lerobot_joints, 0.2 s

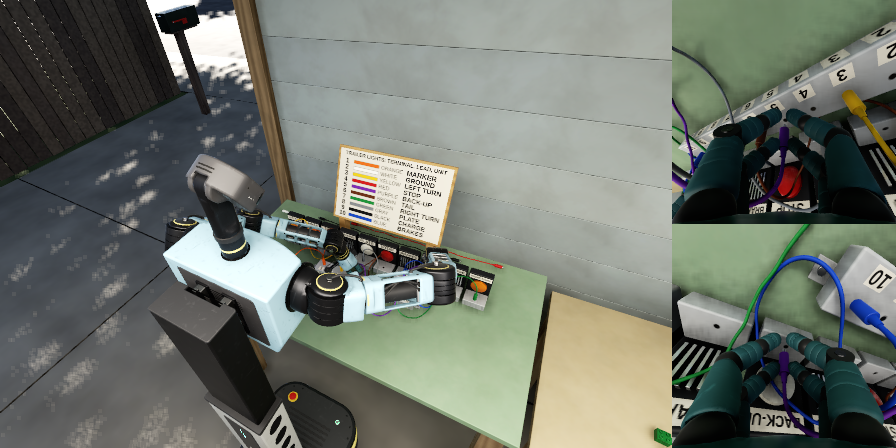R joints 77 49 -114 69 -84 36 85, 574 -339 67, 29 13 -95, -41 91 0, 4, tips 19 -10 131, 19 10 131, -19 11 132, -19 -11 132. L joints 60 8 -93 74 -128 59 132, 488 -67 69, 25 -21 -95, 55 84 -4, 3, tips 19 10 131, 19 -10 131, -19 -11 131, -19 11 131. Torso joints 819. Base. Camera -310 -536 1154, 62 42 -66, 49 -87 -9
{"right_j1.pos": 76.6, "right_j2.pos": 49.1, "right_j3.pos": -114.0, "right_j4.pos": 68.6, "right_j5.pos": -83.9, "right_j6.pos": 36.2, "right_j7.pos": 84.7, "right_grip.pos": 4, "right_thumb_x.pos": 18.6, "right_thumb_y.pos": -10.3, "right_thumb_z.pos": 131.3, "right_index_x.pos": 18.6, "right_index_y.pos": 10.0, "right_index_z.pos": 131.2, "right_middle_x.pos": -18.6, "right_middle_y.pos": 11.4, "right_middle_z.pos": 131.6, "right_ring_x.pos": -18.6, "right_ring_y.pos": -11.3, "right_ring_z.pos": 131.6, "left_j1.pos": 59.9, "left_j2.pos": 7.8, "left_j3.pos": -93.0, "left_j4.pos": 73.5, "left_j5.pos": -128.4, "left_j6.pos": 59.4, "left_j7.pos": 131.7, "left_grip.pos": 3, "left_thumb_x.pos": 18.6, "left_thumb_y.pos": 9.6, "left_thumb_z.pos": 131.5, "left_index_x.pos": 18.6, "left_index_y.pos": -10.0, "left_index_z.pos": 131.1, "left_middle_x.pos": -18.6, "left_middle_y.pos": -11.4, "left_middle_z.pos": 131.4, "left_ring_x.pos": -18.6, "left_ring_y.pos": 11.4, "left_ring_z.pos": 131.4, "t1.pos": 819.0, "forward.pos": 0.0, "left.pos": 0.0, "turn_left.pos": 0.0}

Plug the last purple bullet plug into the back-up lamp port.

{"right_j1.pos": 76.7, "right_j2.pos": 48.9, "right_j3.pos": -114.1, "right_j4.pos": 68.8, "right_j5.pos": -84.2, "right_j6.pos": 36.2, "right_j7.pos": 85.2, "right_grip.pos": 3, "right_thumb_x.pos": 18.6, "right_thumb_y.pos": -10.6, "right_thumb_z.pos": 130.8, "right_index_x.pos": 18.6, "right_index_y.pos": 9.3, "right_index_z.pos": 131.2, "right_middle_x.pos": -18.6, "right_middle_y.pos": -16.6, "right_middle_z.pos": 115.5, "right_ring_x.pos": -18.6, "right_ring_y.pos": 15.7, "right_ring_z.pos": 115.6, "left_j1.pos": 59.8, "left_j2.pos": 7.9, "left_j3.pos": -93.0, "left_j4.pos": 73.5, "left_j5.pos": -128.5, "left_j6.pos": 59.3, "left_j7.pos": 131.6, "left_grip.pos": 3, "left_thumb_x.pos": 18.6, "left_thumb_y.pos": 9.7, "left_thumb_z.pos": 131.5, "left_index_x.pos": 18.6, "left_index_y.pos": -10.4, "left_index_z.pos": 131.3, "left_middle_x.pos": -18.6, "left_middle_y.pos": 13.6, "left_middle_z.pos": 118.4, "left_ring_x.pos": -18.6, "left_ring_y.pos": -13.7, "left_ring_z.pos": 117.9, "t1.pos": 819.0, "forward.pos": 0.1, "left.pos": -0.1, "turn_left.pos": 0.0}
